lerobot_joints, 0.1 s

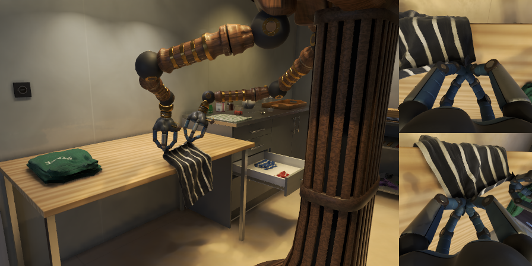R joints 37 56 -87 79 75 -63 -8, 768 -49 903, 10 47 -87, 69 60 41, 1, tips 0 -11 175, 10 2 174, -1 10 174, -10 -3 173. L joints 34 77 -110 84 73 -65 11, 752 161 891, 10 0 -99, -70 71 -8, 5, tips 0 14 174, 9 -1 172, -1 -11 172, -4 2 168. Torso joints 470. Base. Camera -424 1106 1319, 68 -70 -22, -72 -69 0
{"right_j1.pos": 36.8, "right_j2.pos": 56.4, "right_j3.pos": -86.7, "right_j4.pos": 78.8, "right_j5.pos": 74.6, "right_j6.pos": -63.3, "right_j7.pos": -7.8, "right_grip.pos": 1, "right_thumb_x.pos": 0.0, "right_thumb_y.pos": -11.0, "right_thumb_z.pos": 174.7, "right_index_x.pos": 9.8, "right_index_y.pos": 1.7, "right_index_z.pos": 173.7, "right_middle_x.pos": -1.1, "right_middle_y.pos": 9.8, "right_middle_z.pos": 174.2, "right_ring_x.pos": -10.2, "right_ring_y.pos": -2.7, "right_ring_z.pos": 173.5, "left_j1.pos": 33.8, "left_j2.pos": 76.8, "left_j3.pos": -110.1, "left_j4.pos": 83.7, "left_j5.pos": 72.8, "left_j6.pos": -65.3, "left_j7.pos": 11.3, "left_grip.pos": 3, "left_thumb_x.pos": 0.0, "left_thumb_y.pos": 14.0, "left_thumb_z.pos": 173.7, "left_index_x.pos": 9.1, "left_index_y.pos": -0.9, "left_index_z.pos": 171.6, "left_middle_x.pos": -1.1, "left_middle_y.pos": -10.6, "left_middle_z.pos": 172.0, "left_ring_x.pos": -4.5, "left_ring_y.pos": 1.8, "left_ring_z.pos": 168.4, "t1.pos": 469.6, "forward.pos": 0.0, "left.pos": 0.0, "turn_left.pos": 0.0}

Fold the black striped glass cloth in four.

{"right_j1.pos": 36.8, "right_j2.pos": 56.4, "right_j3.pos": -86.7, "right_j4.pos": 78.7, "right_j5.pos": 74.6, "right_j6.pos": -63.3, "right_j7.pos": -7.7, "right_grip.pos": 0, "right_thumb_x.pos": 0.0, "right_thumb_y.pos": 11.0, "right_thumb_z.pos": 158.2, "right_index_x.pos": -21.4, "right_index_y.pos": -0.2, "right_index_z.pos": 147.6, "right_middle_x.pos": 0.4, "right_middle_y.pos": -24.1, "right_middle_z.pos": 146.0, "right_ring_x.pos": 21.5, "right_ring_y.pos": -0.1, "right_ring_z.pos": 146.7, "left_j1.pos": 33.8, "left_j2.pos": 76.8, "left_j3.pos": -110.1, "left_j4.pos": 83.6, "left_j5.pos": 72.8, "left_j6.pos": -65.3, "left_j7.pos": 11.3, "left_grip.pos": 0, "left_thumb_x.pos": 0.0, "left_thumb_y.pos": -7.1, "left_thumb_z.pos": 158.6, "left_index_x.pos": -18.9, "left_index_y.pos": 0.1, "left_index_z.pos": 149.4, "left_middle_x.pos": -0.1, "left_middle_y.pos": 18.2, "left_middle_z.pos": 149.7, "left_ring_x.pos": 17.4, "left_ring_y.pos": -0.2, "left_ring_z.pos": 151.2, "t1.pos": 469.6, "forward.pos": 2.7, "left.pos": 0.0, "turn_left.pos": 0.0}
